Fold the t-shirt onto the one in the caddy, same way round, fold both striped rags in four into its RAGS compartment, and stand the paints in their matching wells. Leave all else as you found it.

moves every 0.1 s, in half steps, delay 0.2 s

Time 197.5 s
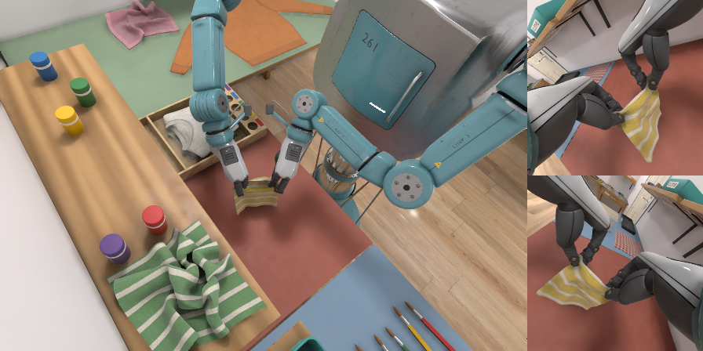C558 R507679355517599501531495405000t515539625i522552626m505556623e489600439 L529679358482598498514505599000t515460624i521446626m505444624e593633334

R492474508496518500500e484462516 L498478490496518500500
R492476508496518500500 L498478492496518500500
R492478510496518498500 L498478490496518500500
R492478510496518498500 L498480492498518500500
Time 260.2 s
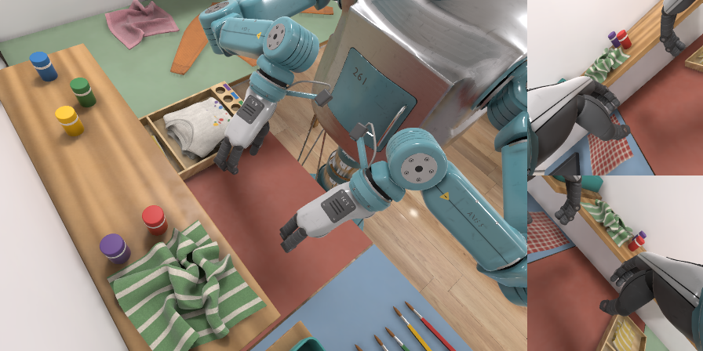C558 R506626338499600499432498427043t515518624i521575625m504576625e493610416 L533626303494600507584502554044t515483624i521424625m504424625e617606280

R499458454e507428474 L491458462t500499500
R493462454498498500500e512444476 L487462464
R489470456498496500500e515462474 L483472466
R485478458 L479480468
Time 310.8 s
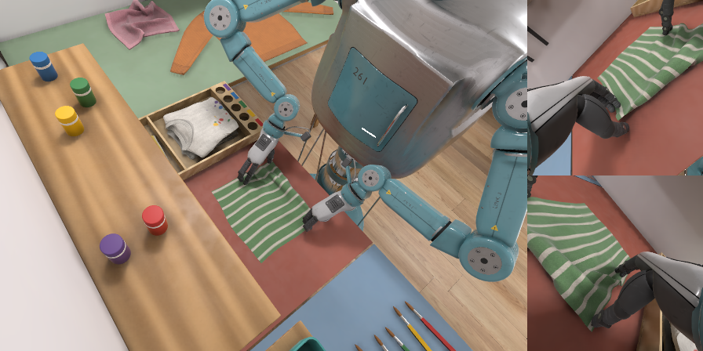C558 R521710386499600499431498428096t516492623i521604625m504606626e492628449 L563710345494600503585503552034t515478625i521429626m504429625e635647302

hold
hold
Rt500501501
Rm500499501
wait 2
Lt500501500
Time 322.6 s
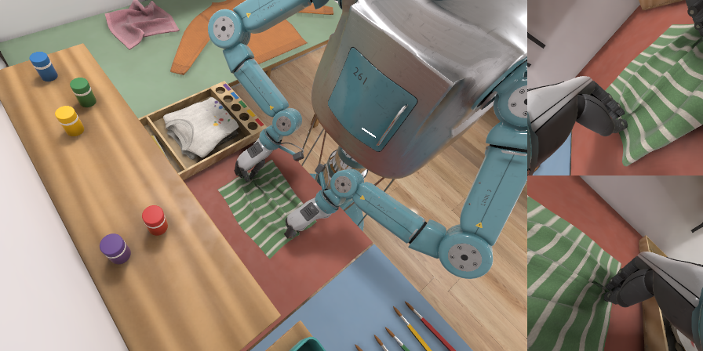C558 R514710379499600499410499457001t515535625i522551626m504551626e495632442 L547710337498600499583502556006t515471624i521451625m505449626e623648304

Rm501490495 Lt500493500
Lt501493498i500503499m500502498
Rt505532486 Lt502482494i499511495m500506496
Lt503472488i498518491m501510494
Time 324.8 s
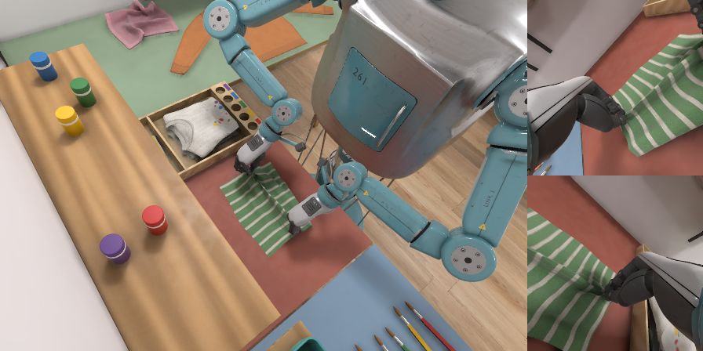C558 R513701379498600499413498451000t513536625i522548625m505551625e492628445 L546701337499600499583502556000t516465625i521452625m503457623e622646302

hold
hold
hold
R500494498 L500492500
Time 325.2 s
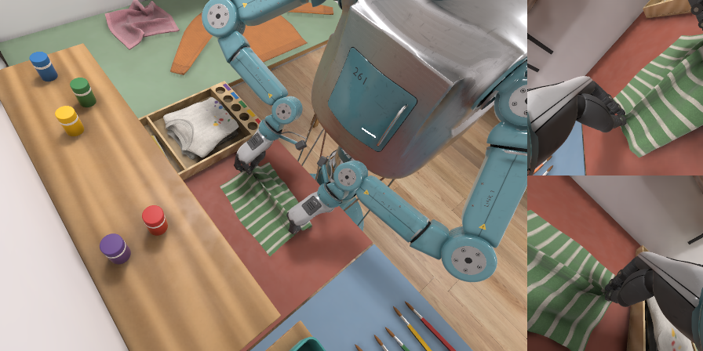C558 R513700379498600499414498450000t513536625i522548625m505551625e491626444 L546700337499600499583502556000t516465625i521452625m503457623e622645302

R498484498500498500500 L498484498
R498476498 L494476496
R496470498498496502500 L492470494498500500500e488488490
R496466498498494502500 L490464494e486486488
R494464498500494502500 L486462492498500502500e486488490
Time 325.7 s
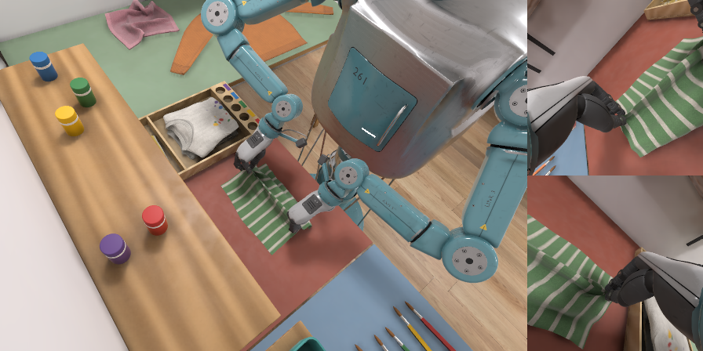C558 R513697379498600499414498449000t513536625i522548625m505551625e491625445 L545697336499600499583502556000t516465625i521452625m503457623e621645301

R492464496500494500500 L484464490e486488492
R492466494 L484466490
R490468496498500502500 L480468490500502502500
R490470496498506504500 L478470490498506502500
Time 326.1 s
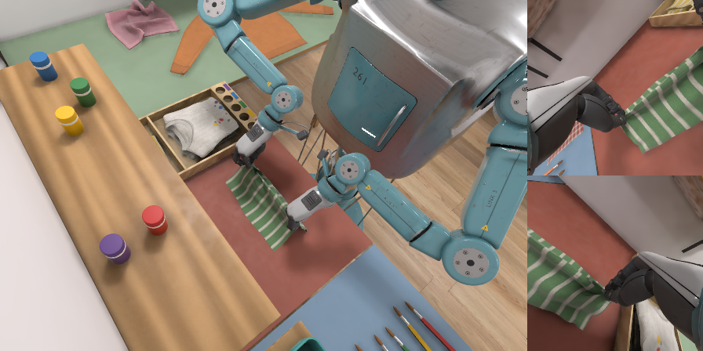C558 R512690378497600498416497445000t513536625i522548625m505551625e489620446 L543690335498600498583503556000t516465625i521452625m503457623e618642299

R488470496498508502500 L474468489498510502500
R486470494498508502500e494482492 L472468489498510502500
R484472496500510502500 L470472487498510504500
R484472496500510502500 L468474487500510504500
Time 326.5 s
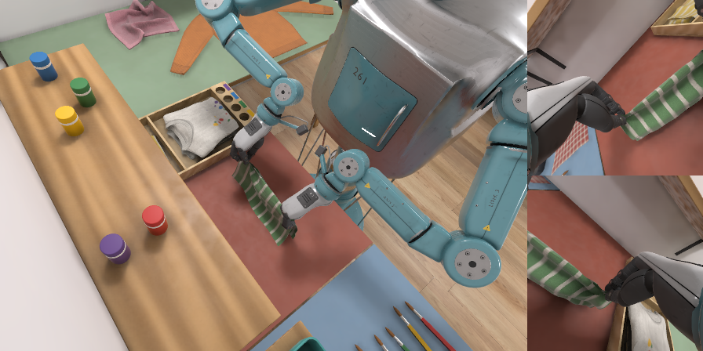C558 R509683377496600497415495448000t513536625i522548625m505551625e488618446 L538683332496600497585505552000t516465625i521452625m503457623e615639297

R482476496498510504500 L466476485498508502500
R480482496498510504500 L464482487498508502500
R482488496498510502500 L464488489500510504500e484482492
R482492496498510502500 L466492489500510504500
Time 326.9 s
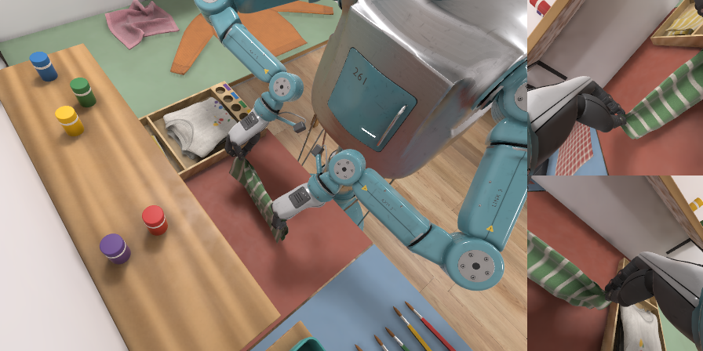C558 R506677376493600497411493454000t513537625i522548625m505551625e486615445 L531677329494600496588507546000t516465625i521452625m503457623e612636295

R482496496500510504500 L466496487498512504500
R482498496500512504500 L464496489498512504500
R482498496498512504500i497482491 L462498489498512502500
R482498496498512502500 L462498489498512502500
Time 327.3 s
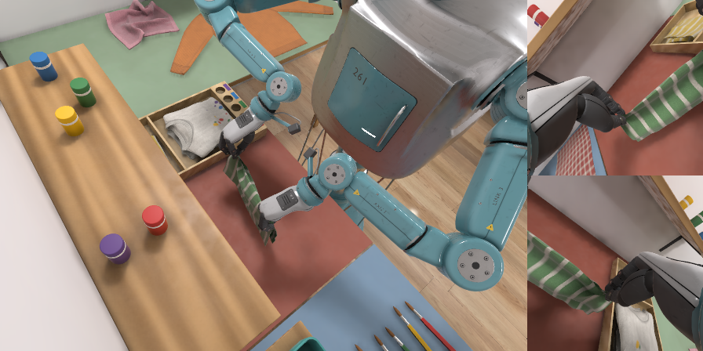C558 R502675376492600496409491460000t513537625i522548625m505551626e486614445 L524675327492600496591509541000t516465625i521452625m503457623e609633294

R482500496500512502500 L460498491500512504500
R482500496500512504500 L460498491500512504500
R484498496498510504500 L462500491500512504500
R484498498498510502500 L466500491498510502500
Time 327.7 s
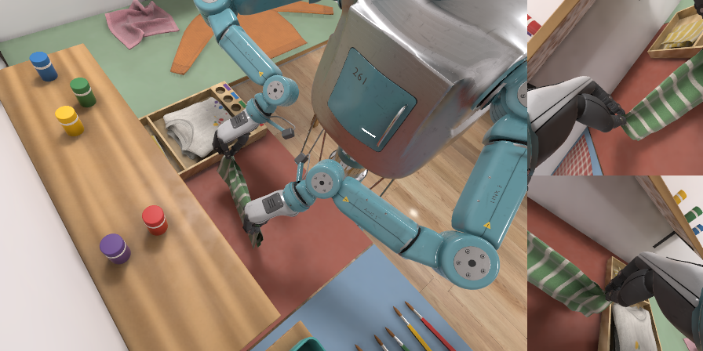C558 R498675375489599497405488470000t513537625i521548625m505551626e487615443 L515675325489599496594512531000t516465625i521452625m503457623e605631294

R486500500500508502500 L474500495498508502500
R490500498500506502500 L482500496
R496500498 L490500496500502502500
hold
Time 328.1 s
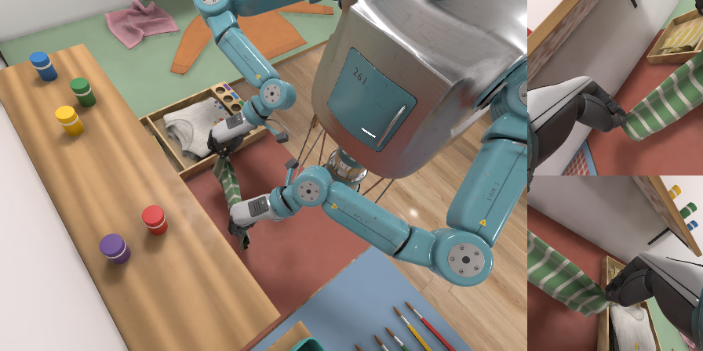C558 R494674374487599497404486477000t512537625i521548625m505551626e487615442 L507674323487599496596513524000t516465625i521452625m503457623e602629295

L500500500
hold
hold
hold
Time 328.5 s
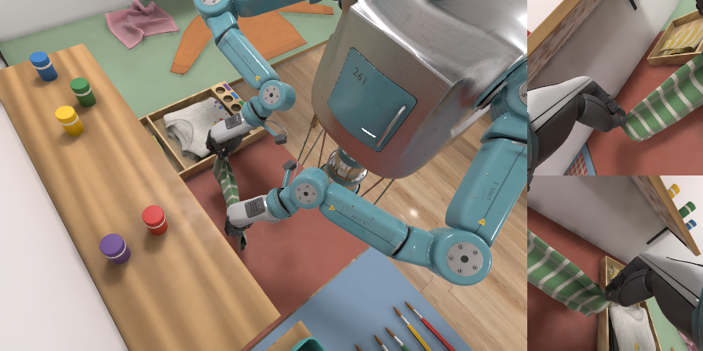C558 R494674374486599497404486478000t512537625i521548625m505551626e487615442 L506674323486599496596514523000t516465625i521452625m503457623e601629295

hold
L502500500
hold
hold
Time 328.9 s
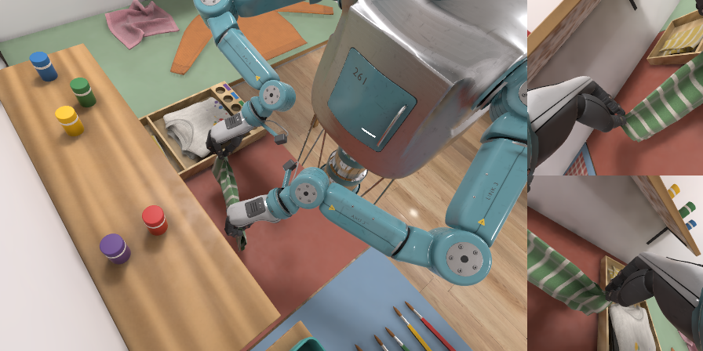C558 R494674374486599497404486478000t512537625i521548625m505551626e487615442 L506674323486599496596514523000t516465625i521452625m503457623e601629295

hold
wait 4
R500506500 L500506500
R502512500500500502500e502500494 L500512500500502502500
R504518502498502506500 L502518502500502506500
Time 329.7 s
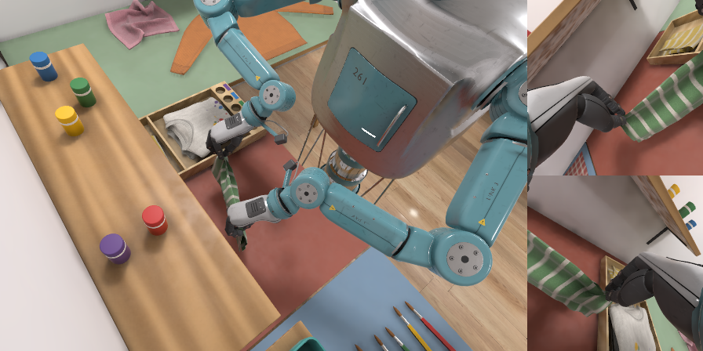C558 R494674374486599497404486478000t512537625i521548625m505551626e487615442 L506674323486599496596514523000t516465625i521452625m503457623e601629295

R506522502498502508500 L502522500498502508500
R508528502498502508500 L504528500498502510500
R510528502498502510500 L504528500498502510500
R514528504498500510500 L510528502498502510500e522516502
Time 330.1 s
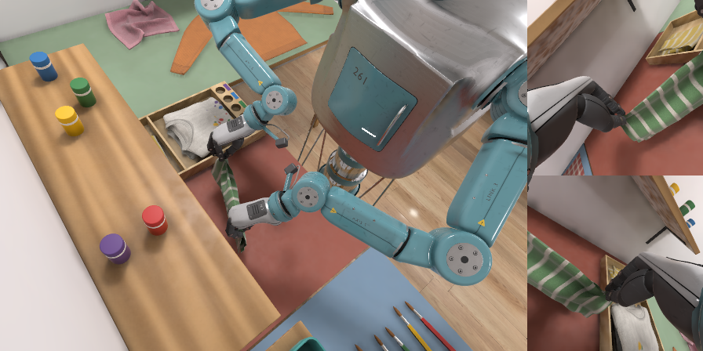C558 R494678374483598496404482479000t512537625i521548625m505551626e488617441 L506678323483598496596517521000t516465625i521452625m503457623e603632296

R516528504496500510500 L514526502498502512500
R518526506496500512500 L518526504498500512500
R522524504498500512500 L522526506498500512500
R522522504498500510500 L524524506498500510500
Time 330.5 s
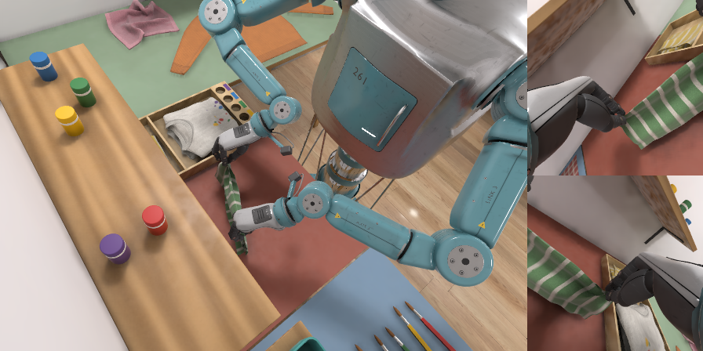C558 R497684375475597495405475480000t512537625i521548625m505551626e490622438 L508684323475597495595525520000t516465625i521452625m503457623e608636297

R522522506498500510500e514520482 L524522506498500510500
R524522508498500510500 L524522504496500510500
R526522505498500508500 L524520506498500510500
R526520503498500508500 L524520506498500508500
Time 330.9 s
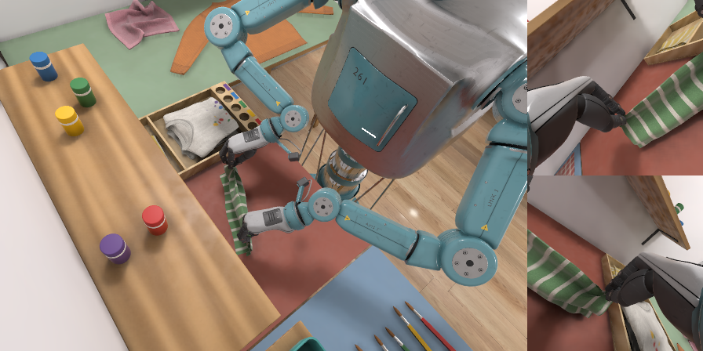C558 R501689376468594493408467480000t512537625i521548625m505551626e494628435 L512689324468594494592533520000t516465625i521452625m503457623e615641299

R524520506498500508500 L524522506498500508500
R526522503498500508500e528538501 L524522506498500508500
R526522503498500506500e547572543 L524520506498500508500
R522520506498500506500e549570547 L524520506498500506500
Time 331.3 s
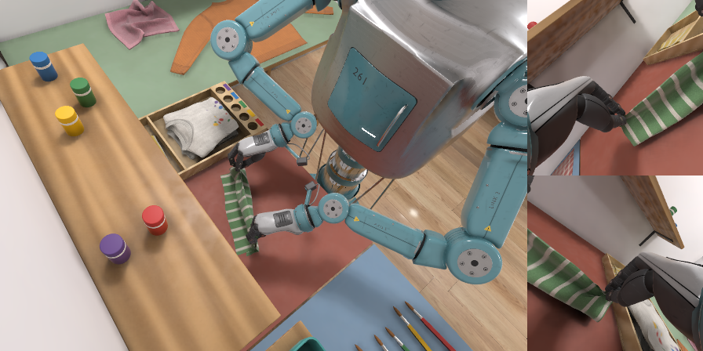C558 R506693377462592491410461481000t512537625i521548625m505551626e498633432 L517693325461592492590539519000t516464625i521452625m503457623e622645301

R518520510500500508500e539546529 L524522506498500506500
R522520506498500506500e534534513 L524522504
R524522506498500506500e534532511 L524522504500500506500
R524522506e532528509 L522520506
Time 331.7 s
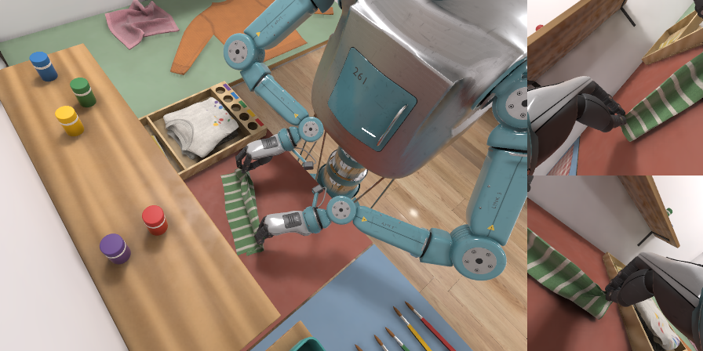C558 R511697378457590491412456481000t512537625i521548625m505551626e507645438 L522697326457590491588544518000t516464625i521452625m503457623e629648304

R524520506498500504500e530524507 L522520506498500504500
R524520506498500504500e528522505 L522520504498500504500
R522522506e526520503 L524522506
R520520504500500502500e524516502 L522520506500500502500
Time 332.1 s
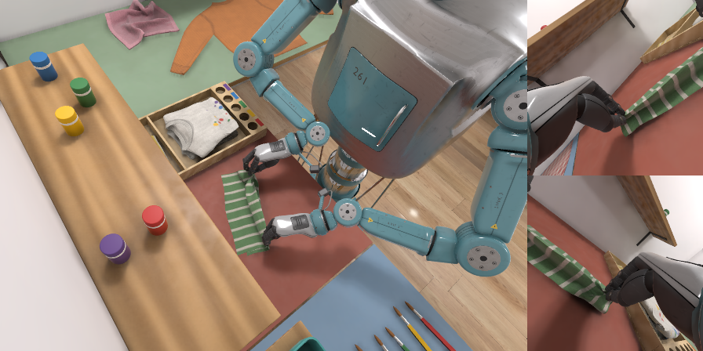C558 R516702379454588490414453482000t512537625i521548625m505551626e514651441 L527702327454588490586547518000t516464625i521452625m503457623e634650307

R520516504e522514502 L520516504
R516512504500500502500e518512504 L516514502498500502500
R510510502e516510506 L510510502
L504506502500500502500
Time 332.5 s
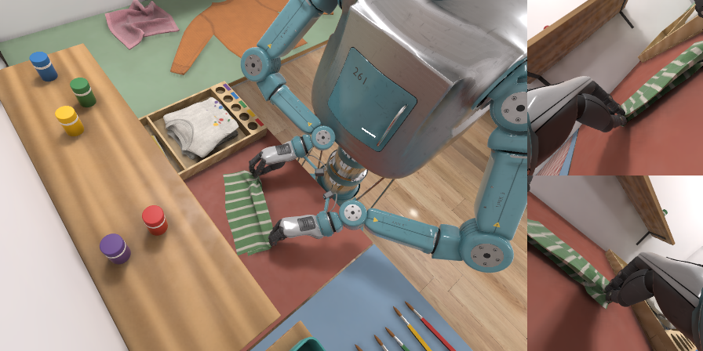C558 R521706380452587490415451482000t512537625i521548625m505551626e519655441 L532706328452587490585549518000t516464625i521452625m503457623e639652309

R502502500
hold
hold
hold
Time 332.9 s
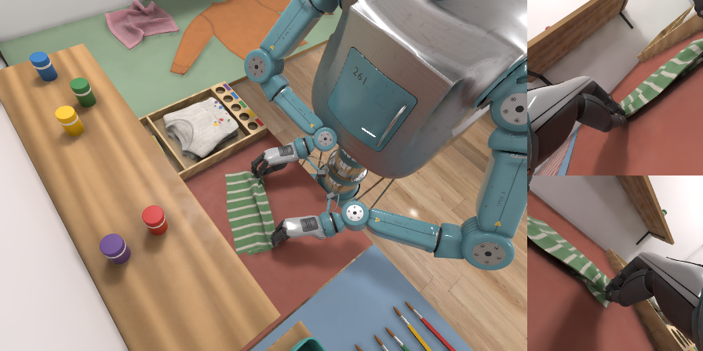C558 R522707380452587490415451482000t512537625i521548625m505551626e521656442 L533707329451587490585550518000t516464625i521452625m503457623e640653310

hold
hold
L498498498
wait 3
R496494500 L498494500
R492486500500500502500e498500512 L494488498
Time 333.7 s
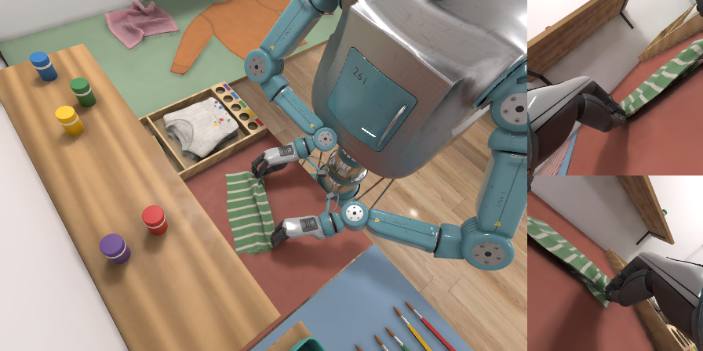C558 R522707380452587490415451482000t512537625i521548625m505551626e521656442 L533707328451587490585550518000t516464625i521452625m503457623e640653310

R486480498e500502518 L488480496
R482476496e498502522 L484474496
R478470494e496500522 L480470496
R478466494500498502500e496500522 L478468496500498500500
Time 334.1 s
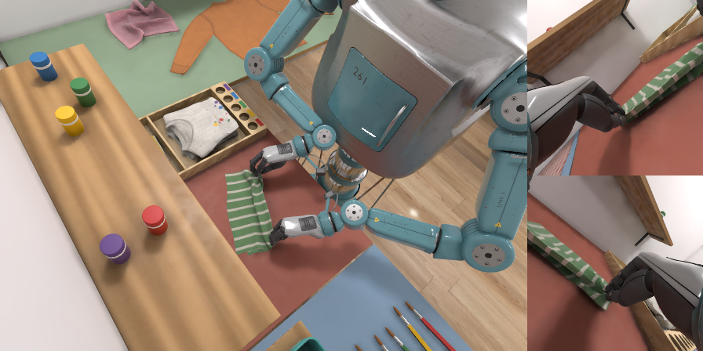C558 R520704380451587490415450482000t512537625i521548625m505551626e521657444 L531704328451587490585550518000t516464625i521452625m503457623e639652309

R476464496e496498522 L476466494
R476464496e498500520 L476464494
R476466494e500500518 L476464494
R476466494e502500516 L476466494
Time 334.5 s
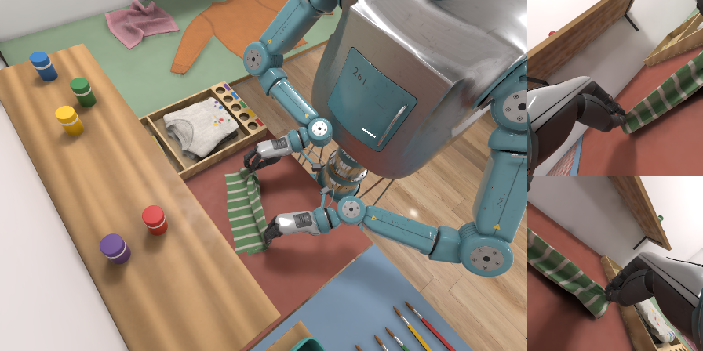C558 R515697379451586489416450481000t512537625i521548625m505551626e520656448 L526697327451587489585550519000t516464625i521452625m503457623e635650306

R474464495e502500516 L474466495
R474466495e502502514 L472466495
R472468495e504502512 L472466495
R472470493e506502512 L472468495
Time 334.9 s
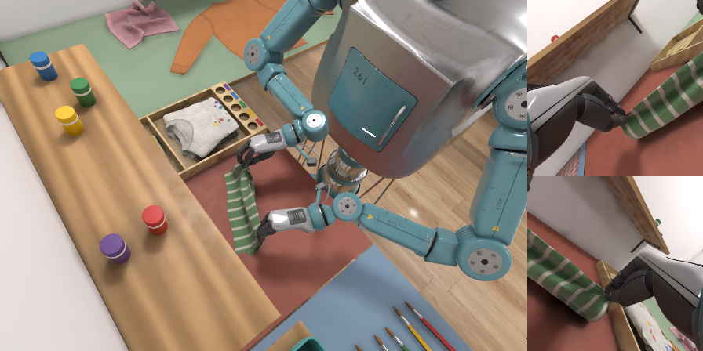C558 R509689378451586489416450481000t512537625i521548625m505551626e520656452 L521690326451587489585550519000t516464625i521452625m503457623e630648303

R470472495e506504510 L470472495
R468474495e506504508 L468474493
R466474493500500498500e504502506 L466474493
R464476493e496496502 L464474493500500498500
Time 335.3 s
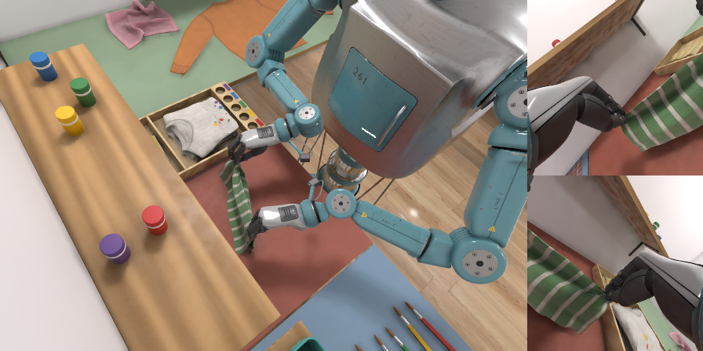C558 R503683376451586489416450481000t512537625i521548625m505551626e521657454 L515683324451587489585550519000t516464625i521452625m503457623e625645301

R464478491e486492498 L462478491
R462482491500500500500e480488496 L462482491
R460490493 L460490491
R460496493500500498500 L462496491500500498500
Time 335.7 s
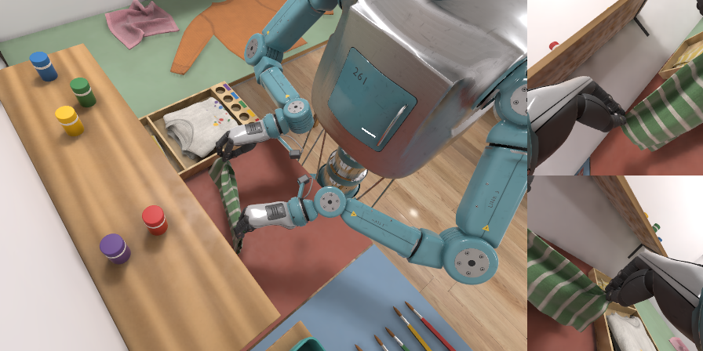C558 R495678374452587490415451481000t512537625i521548625m505551626e520656455 L507678323452587489585549519000t516464625i521452625m503457623e617643300

R464502493 L464502493e464488501
R468508493500500498500 L466506493500500498500e468490503
R474508495 L474510495
R480506496 L482508496
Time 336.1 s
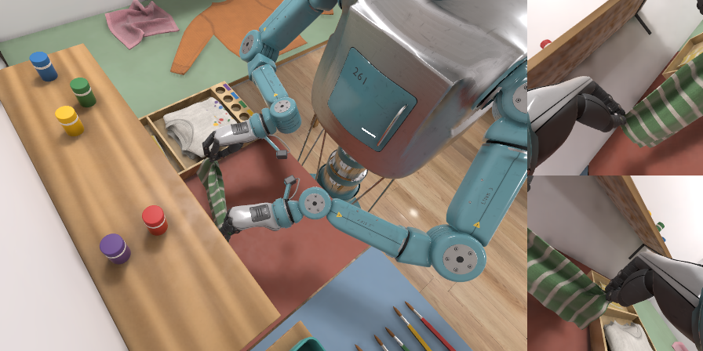C558 R487678373453588490414452481000t512537625i521548625m505551626e517654454 L499678321453588490586548519000t516464625i521452625m503457623e610641300

R490504498 L492502498500500500500
hold
L500500500
hold
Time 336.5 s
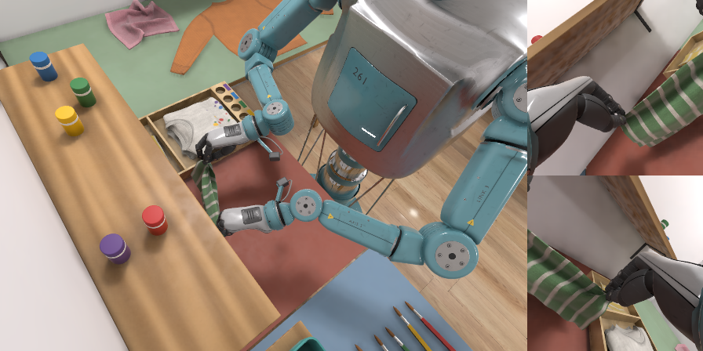C558 R484679372453588490414452481000t512537625i521548625m505551626e516654454 L495679320454588490586547519000t516464625i521452625m503457623e606640302

R500500500500500498500
hold
hold
hold
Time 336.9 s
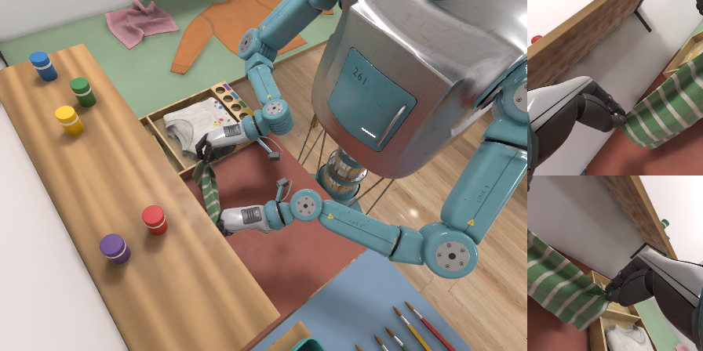C558 R484679372454588490414453481000t512537625i521548625m505551626e516654454 L495679320454588490586547519000t516464625i521452625m503457623e606640302

hold
hold
hold
hold
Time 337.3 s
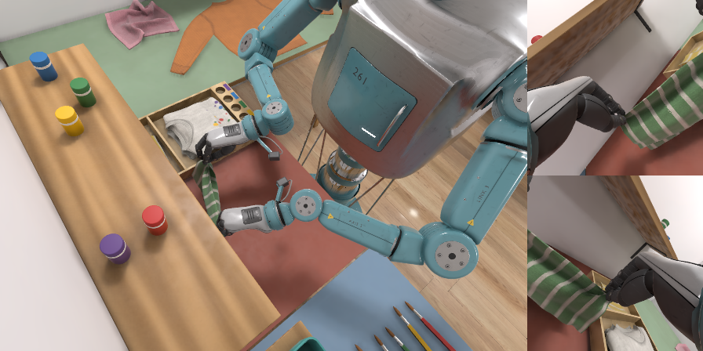C558 R484679372454588490414453481000t512537625i521548625m505551626e516654454 L495679320454588490586547519000t516464625i521452625m503457623e606640302

hold
hold
hold
hold
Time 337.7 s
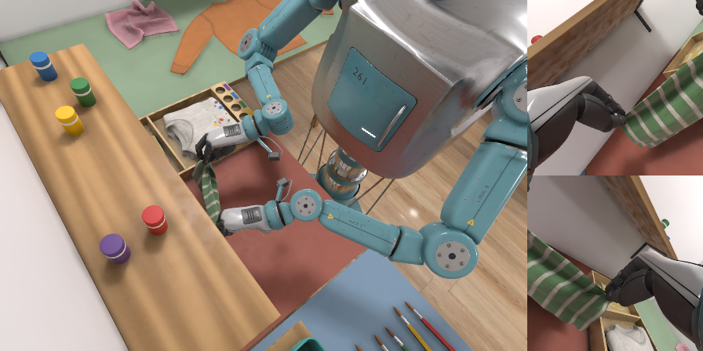C558 R484679372454588490414453481000t512537625i521548625m505551626e516654454 L495679320454588490586547519000t516464625i521452625m503457623e606640302

hold
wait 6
R502504500 L500504500
R502510500 L500510500
R502516500 L500514500
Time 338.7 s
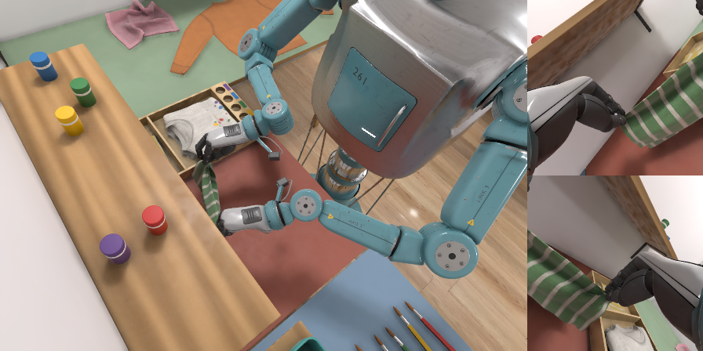C558 R484679372454588490414453481000t512537625i521548625m505551626e516654454 L495679320454588490586547519000t516464625i521452625m503457623e606640302

R502518500 L500518500
R502518500 L502520500502502498500
R504520500 L504522500
R506520500500500498500 L506520500500500500500
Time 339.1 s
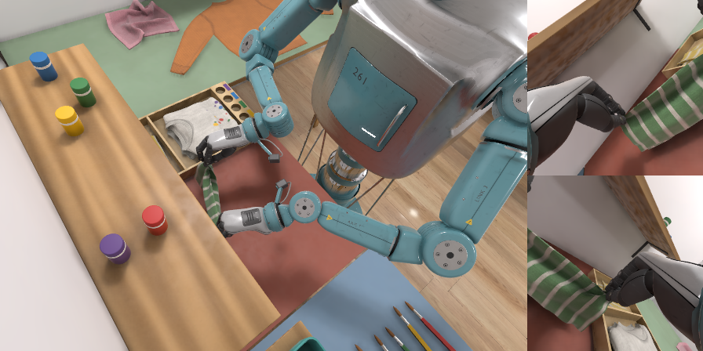C558 R484682372454588490414453481000t512537625i521548625m505551626e517654455 L495682320454588490586547519000t516464625i521452625m503457623e606642303

R508520502 L506520502
R512518504 L512518502
R516516504 L516516504
R520510504 L520510504
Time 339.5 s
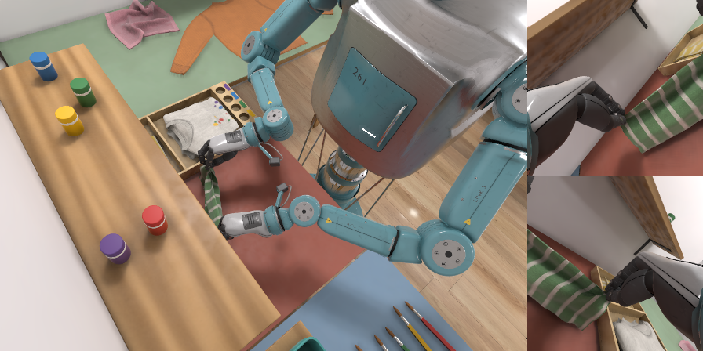C558 R485686372455589490413454481000t512537625i521548625m505551626e518655455 L496686320454588491586547519000t516464625i521452625m503457623e607643304

R520506504e504502498 L520508504
R522504504 L520504504
R520502506 L522504506
R524504506 L524502506
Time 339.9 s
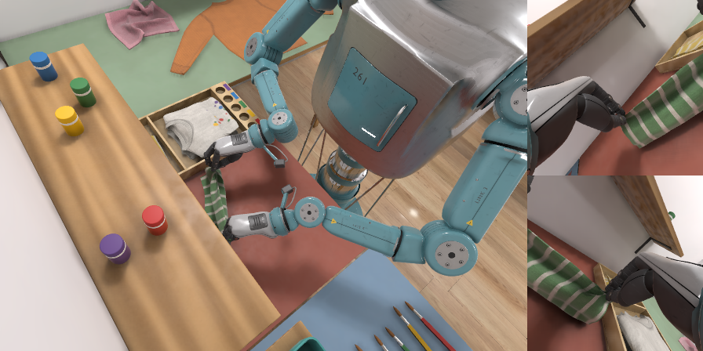C558 R489689373455589490413454481000t512537625i521548625m505551626e520656455 L500689321454588491586547519000t516464625i521452625m503457623e611645304

R522502506 L522502506
R522502506 L522502504
R522504506 L522504504e518500494
R522506504500500502500 L522504506500500502500e518500496
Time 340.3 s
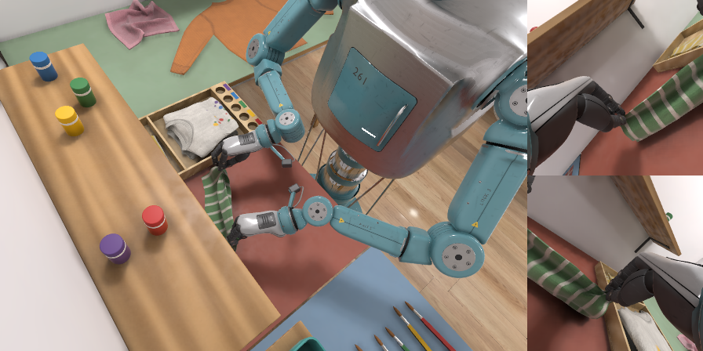C558 R494689374455589490413453481000t512537625i521548625m505551626e522657456 L505689322454588490586547519000t516464625i521452625m503457623e615646304

R522506504 L522504506
R522506506500502502500 L522506506
R522506506 L520506506500500502500
R520508504500500502500 L520510504498500502500
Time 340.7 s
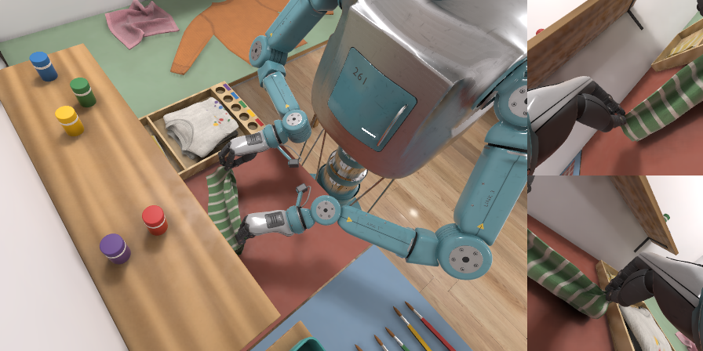C558 R499690375454588490414453481000t512537625i521548625m505551626e524658456 L510690323454588490586547519000t516464625i521452625m503457623e619646303

R518508504 L520510504498500502500
R518510504500500502500 L518510504500500502500
R516512504500500502500 L514510504500500502500
R512510502 L512510502
